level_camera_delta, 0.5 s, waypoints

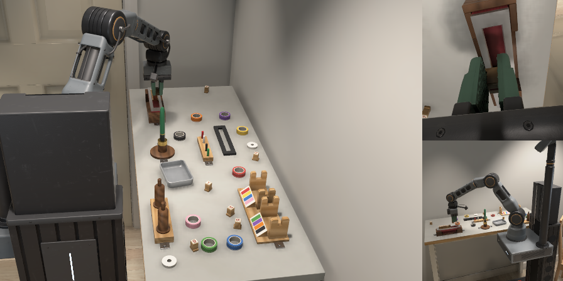R -156 774 1602, 0 100 -1, -98 0 -18, 14. Base. Camera 1729, 2 52 85, 100 -5 0

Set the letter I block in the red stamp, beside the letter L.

R493507511501500500486 B500500500
